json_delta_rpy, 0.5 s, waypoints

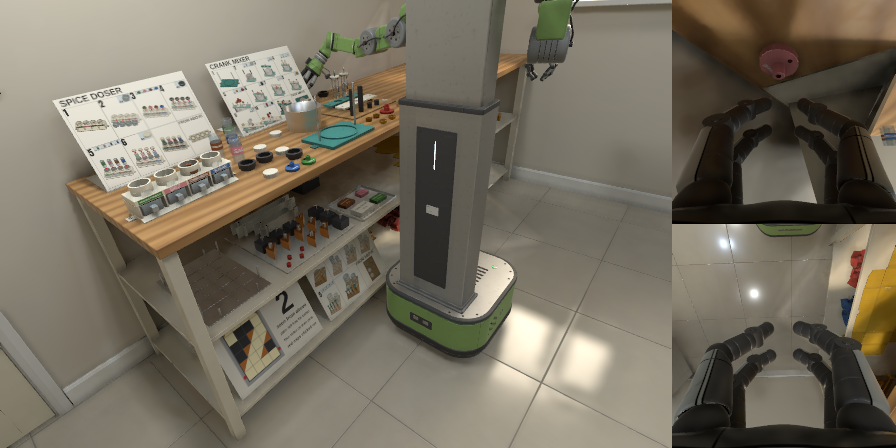R 548 -46 937, 0 0 -100, 0 100 0, 20, tips 18 -18 147, 18 18 147, -18 18 147, -18 -18 146. L 57 855 926, -61 35 -71, -49 -87 0, 27, tips 19 21 146, 18 -21 147, -18 -22 147, -18 21 147. Base. Camera -1194 -566 1333, 59 61 -53, 67 -74 -9

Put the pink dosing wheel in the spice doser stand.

{"right": {"position": {"x": 0.0, "y": 0.1, "z": -0.1}, "index": {"index_x": 0.0, "index_y": 0.2, "index_z": 0.0}, "middle": {"middle_x": 0.0, "middle_y": 0.1, "middle_z": -0.1}, "ring": {"ring_x": 0.0, "ring_y": 0.0, "ring_z": 0.4}}, "left": {"position": {"x": 3.9, "y": 5.6, "z": -5.9}, "index": {"index_x": 0.0, "index_y": -0.2, "index_z": -0.8}, "ring": {"ring_x": 0.0, "ring_y": -0.1, "ring_z": -0.7}}}
